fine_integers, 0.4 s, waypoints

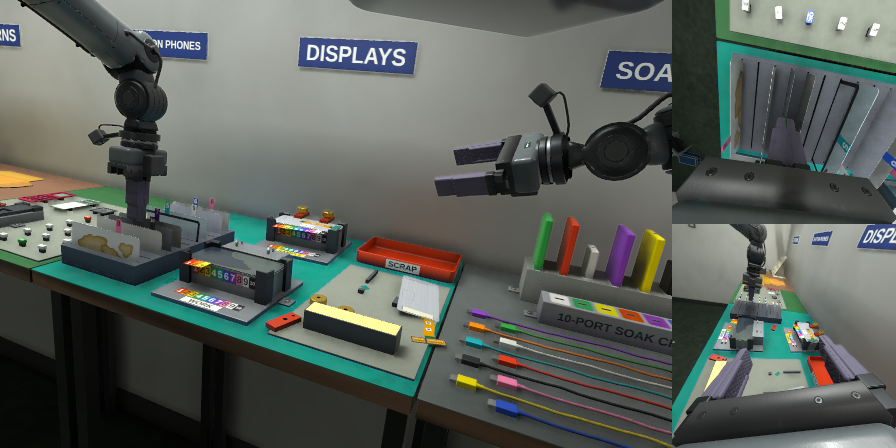R 173 -89 250, 69 68 -26, 72 -58 38, 94. L 416 421 93, -6 4 -100, 83 -55 -7, 0. Base. Camera -428 224 316, 94 -22 -25, -19 -98 10
17304,-8888,25015,-19327,-13034,-17500,9400,41564,42136,9290,-27140,-14506,526,0,0,0,0

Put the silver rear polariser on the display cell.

17303,-8894,25038,-19328,-13033,-17501,9400,38561,42085,20072,-29629,-15881,-2134,0,4,9,2
